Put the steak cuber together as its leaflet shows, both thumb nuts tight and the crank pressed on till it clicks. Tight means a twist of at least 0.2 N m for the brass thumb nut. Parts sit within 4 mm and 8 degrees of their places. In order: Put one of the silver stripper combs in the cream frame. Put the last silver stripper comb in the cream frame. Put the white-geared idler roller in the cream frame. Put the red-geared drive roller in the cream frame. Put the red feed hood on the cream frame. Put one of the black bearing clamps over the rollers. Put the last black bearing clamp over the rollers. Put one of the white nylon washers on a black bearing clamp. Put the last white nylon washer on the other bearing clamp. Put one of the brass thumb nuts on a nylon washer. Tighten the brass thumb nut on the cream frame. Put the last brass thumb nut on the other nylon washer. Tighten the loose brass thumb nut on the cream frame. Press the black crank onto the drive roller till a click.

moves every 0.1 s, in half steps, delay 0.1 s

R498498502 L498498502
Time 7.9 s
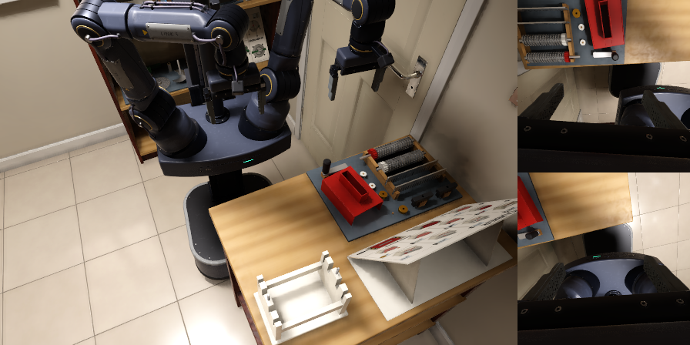C552 R486651418500600500403500475110e412601444 L560654439500600500403500474110e532603512

B500499496
B500495484
R496500500 B500490469
B499485454
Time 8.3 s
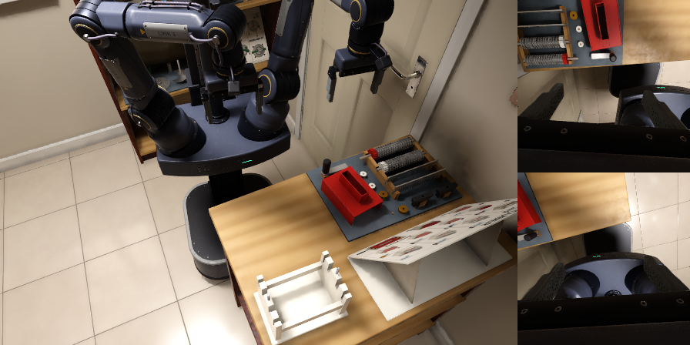C552 R484651418500600500403500476110e411601444 L559654438500600500403500476110e532603510

B499481443
B499478435
B499477430
B499476427
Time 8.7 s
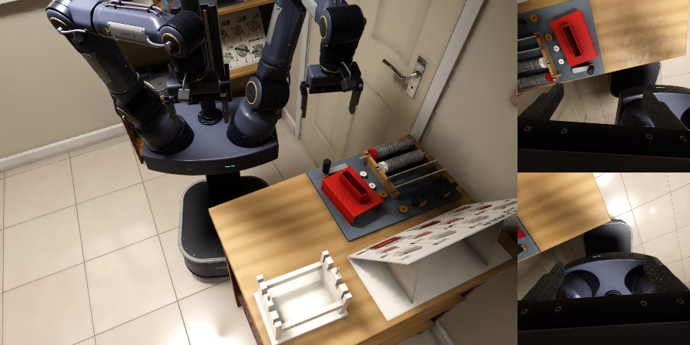C552 R461651413500600500400500495110e396601452 L538654419500600500400500495110e527603498

B499478431
B498479435
B499482444
B500487459
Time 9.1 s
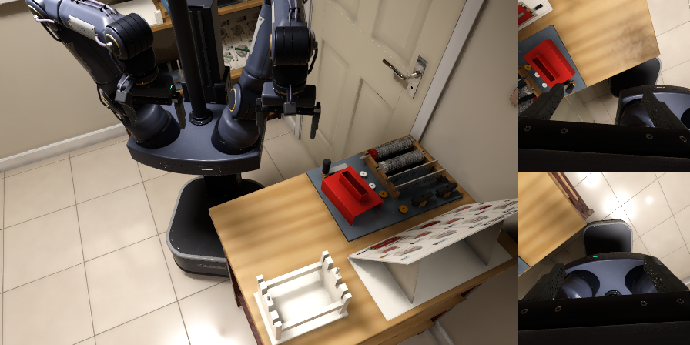C552 R436651413500600500401500515110e380601465 L513653404500600501401500515110e517603482

B500491473
B500496488
hold
hold
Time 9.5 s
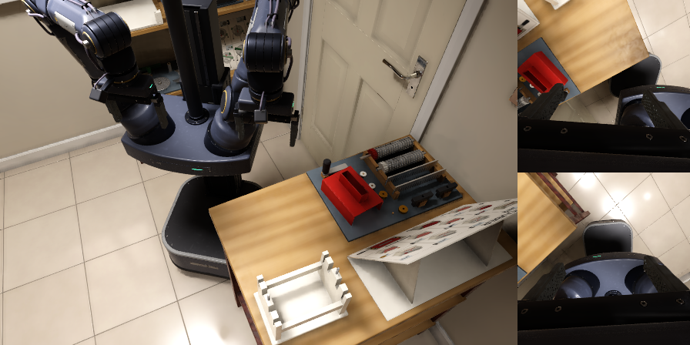C552 R428651415500600500402500521110e374601471 L504653400500600500402500521110e512603477

hold
hold
L519510508500490500460
L544524514500478500460
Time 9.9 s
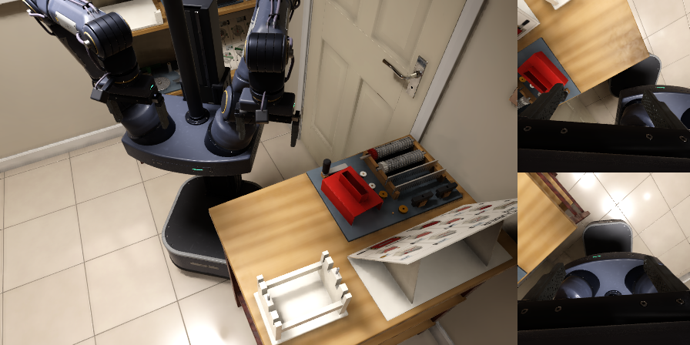C552 R428651415500600500402500521110e374601471 L504654400500600500402500521110e512603477

L562536520500470500460
L567540523500466500500
L571540523500462498460
L571540523500460498460
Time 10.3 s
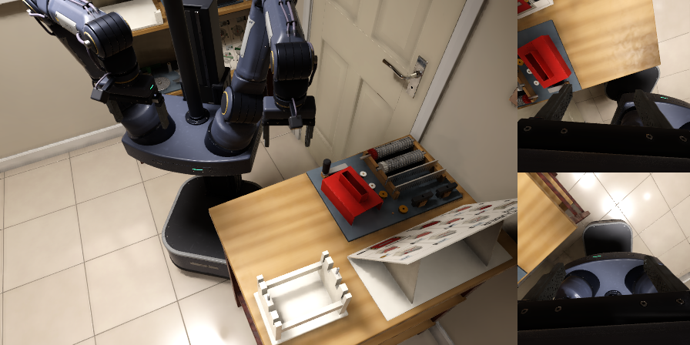C552 R428651415500600500402500521110e374601471 L518662403499600501400499498079e510603480

L567538521500462500460
L567538521500462500467
L564536520500462498500
L562536520500462498500
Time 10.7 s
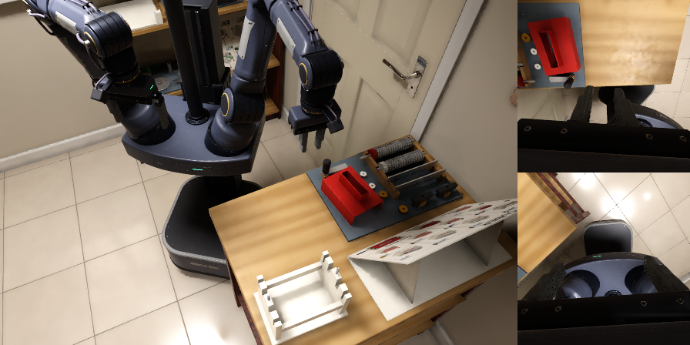C552 R428651415500600500402500521110e374601471 L533670407499600501405500469024e507602481

L560536520500462498500
L560534520500462500500
L560532518500462500500
L560534518500460498500
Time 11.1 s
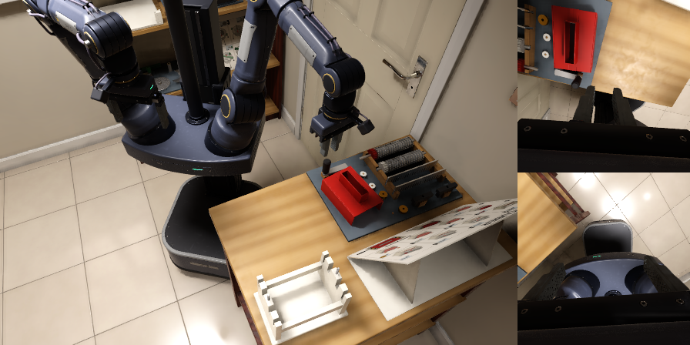C552 R428651415500600500402500521110e374601471 L546678411499600501417500444024e507602477

L558534518500462498500
L558534520500462498500
L558534520500462498500
L558534518498462500500
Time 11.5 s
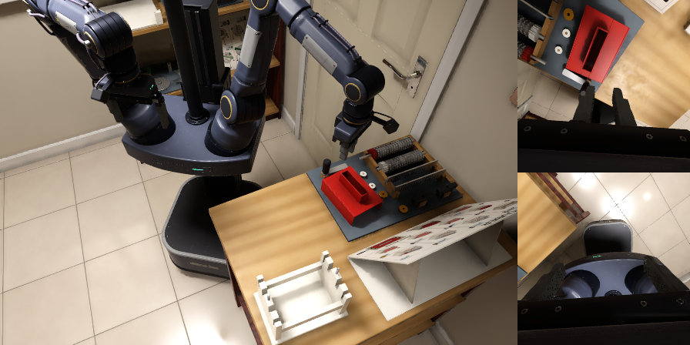C552 R428651415500600500402500521110e374601471 L559686415500600501437501422024e509601470

L560534518498462500500
L560534520500462498500
L558534520500462498500
L558532518500462498500
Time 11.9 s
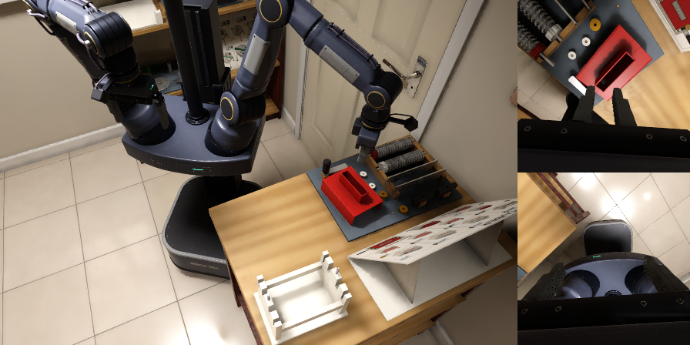C552 R428651415500600500402500521110e374601471 L572694419500600500461500408024e513603461

L560534520500462500500
L562536520500462500500
L564536520500462498500
L564536520500462498500
